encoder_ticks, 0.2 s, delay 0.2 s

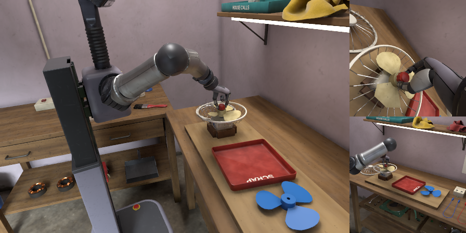R joints 139 48 37 120 71 54 -97, 503 -164 157, 0 1 -100, 99 -17 0, 14, tips 14 21 104, 12 57 106, 6 37 53, -9 35 47. Torso joints 736. Camera -14 -981 588, 30 85 -44, 92 -38 -9
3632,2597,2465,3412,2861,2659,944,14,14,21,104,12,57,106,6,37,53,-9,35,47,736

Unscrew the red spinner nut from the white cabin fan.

3646,2661,2443,3406,2900,2542,692,0,14,39,98,16,37,99,6,37,53,-9,35,47,736
